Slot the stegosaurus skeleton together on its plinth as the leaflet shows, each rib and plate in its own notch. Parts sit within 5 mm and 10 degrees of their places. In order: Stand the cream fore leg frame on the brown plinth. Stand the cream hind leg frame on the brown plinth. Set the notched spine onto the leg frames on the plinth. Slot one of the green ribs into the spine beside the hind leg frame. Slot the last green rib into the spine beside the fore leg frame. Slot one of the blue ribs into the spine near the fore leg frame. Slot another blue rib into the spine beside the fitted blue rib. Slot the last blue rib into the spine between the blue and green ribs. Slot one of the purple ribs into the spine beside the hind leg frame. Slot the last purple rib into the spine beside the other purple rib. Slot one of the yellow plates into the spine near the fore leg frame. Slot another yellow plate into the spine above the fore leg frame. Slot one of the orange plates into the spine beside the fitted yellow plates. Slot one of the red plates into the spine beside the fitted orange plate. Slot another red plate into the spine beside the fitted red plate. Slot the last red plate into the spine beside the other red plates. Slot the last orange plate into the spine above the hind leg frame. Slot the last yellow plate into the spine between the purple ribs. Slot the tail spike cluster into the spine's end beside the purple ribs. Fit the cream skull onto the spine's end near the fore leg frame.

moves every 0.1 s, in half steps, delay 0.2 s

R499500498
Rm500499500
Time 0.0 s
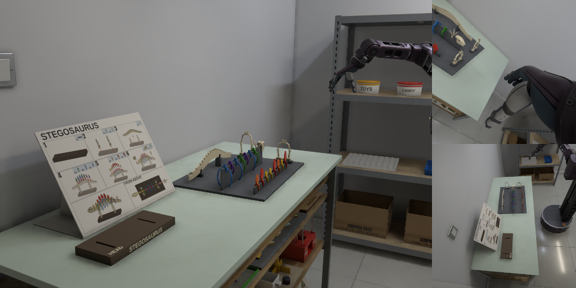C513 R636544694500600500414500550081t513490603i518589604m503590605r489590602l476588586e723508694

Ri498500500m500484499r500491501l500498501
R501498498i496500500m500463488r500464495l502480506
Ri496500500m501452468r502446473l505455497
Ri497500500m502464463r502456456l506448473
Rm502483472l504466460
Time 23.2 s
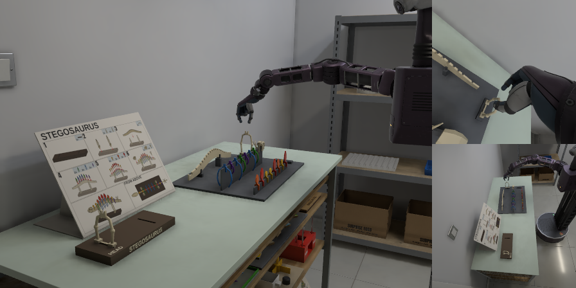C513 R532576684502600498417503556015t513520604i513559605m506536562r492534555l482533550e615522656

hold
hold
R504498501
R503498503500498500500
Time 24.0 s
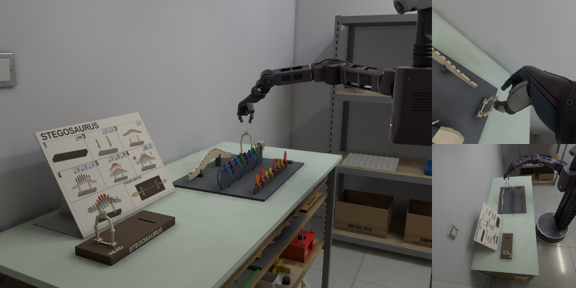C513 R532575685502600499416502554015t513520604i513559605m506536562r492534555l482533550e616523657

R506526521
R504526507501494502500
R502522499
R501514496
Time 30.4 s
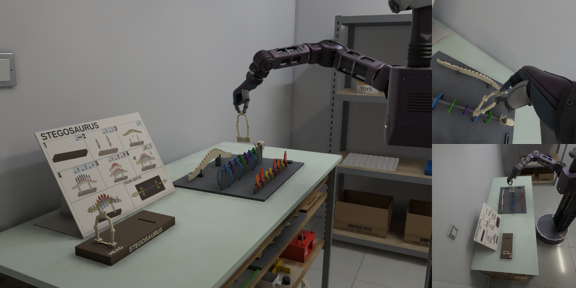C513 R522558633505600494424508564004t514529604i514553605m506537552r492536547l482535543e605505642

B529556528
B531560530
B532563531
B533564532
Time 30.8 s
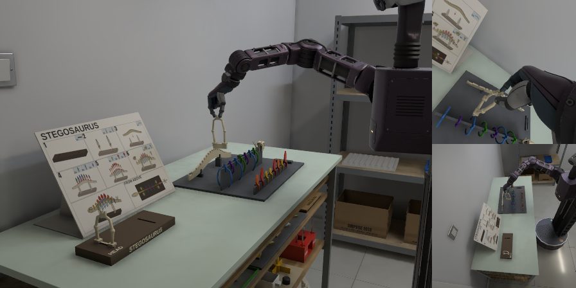C513 R494558602506600494418508557004t514529604i514553605m506537552r492536547l482535543e574505616

B532562531
R504498499t500509497 B532561531
B530558529
B528554527
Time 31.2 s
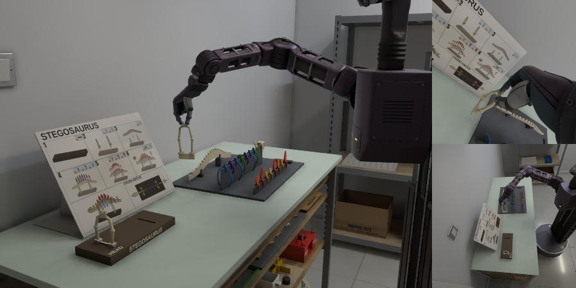C513 R468558566506600495413508549004t514529604i514553605m506537552r492536547l482535543e547505587

B525549524
B522543522
B518535518
B514526513
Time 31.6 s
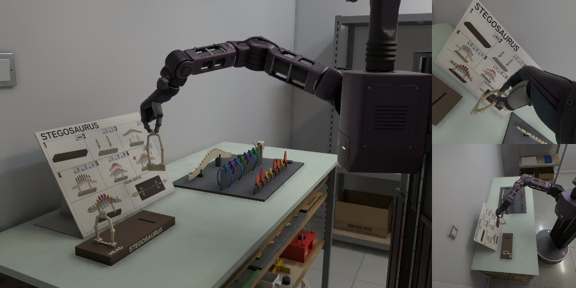C513 R450558535507600496410508543004t513529604i514553605m506537552r492536547l482535543e527505563

B510518509
B505509504
hold
hold
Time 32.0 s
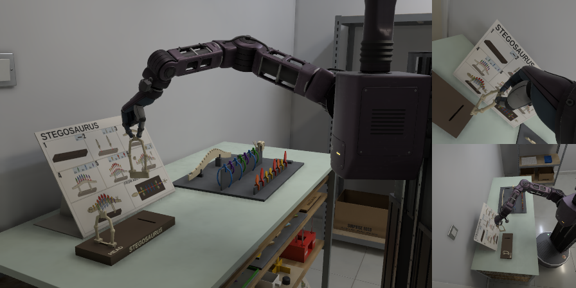C513 R443558523507600496409508540004t513529604i514553605m506537552r492536547l482535543e520505553

hold
hold
hold
hold
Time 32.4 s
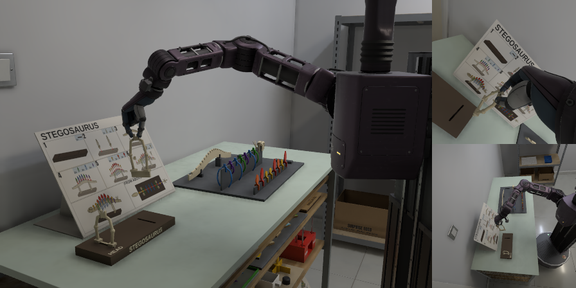C513 R444558524507600496409508540004t513529604i514553605m506537552r492536547l482535543e520505553

hold
R504500495
R505504489500502500500
R511516476501506498500
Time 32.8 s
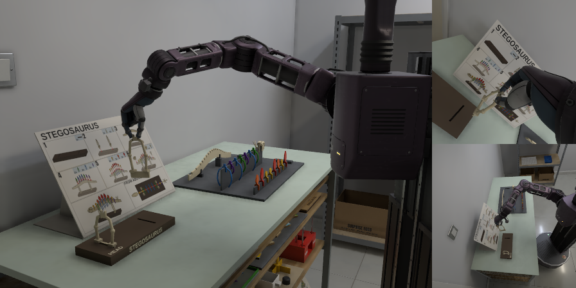C513 R444558523507600496409508540004t513529604i514553605m506537552r492536547l482535543e519505553

R517530463501510498500
R520556454499512498500
R520576454499512498500
R517584465499508498500
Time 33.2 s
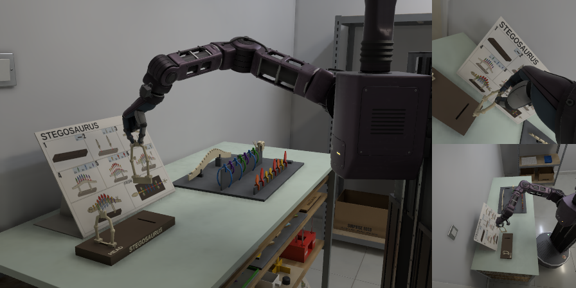C513 R446564517508600495411509545004t513529604i514553605m506537552r492536547l482535543e517506550

R510576480e483528487
R505560491500502500500
R504542495
R502528499
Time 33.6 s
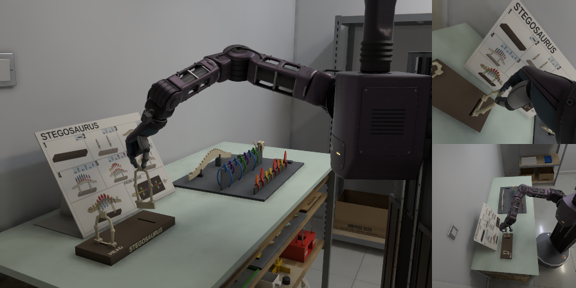C513 R448579513509599494413510549004t513529604i514553605m506537552r492536547l482535543e514512547

R502518499
R501510498
hold
hold
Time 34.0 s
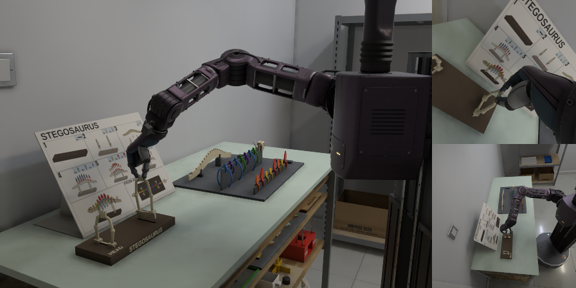C513 R448583513509599494413510549004t513529604i514553605m506537552r492536547l482535543e513515547

R502498499
hold
hold
hold
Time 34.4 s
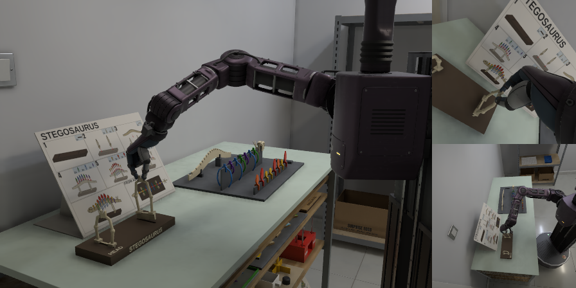C513 R448584513508599494413510549004t513529604i514553605m506537552r492536547l482535543e513515547

hold
hold
hold
hold
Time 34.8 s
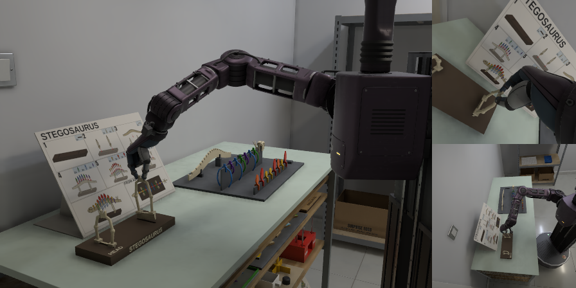C513 R448584513508599494413510549004t513529604i514553605m506537552r492536547l482535543e513515547

hold
R503500497
R501504496503498503500
R501506496
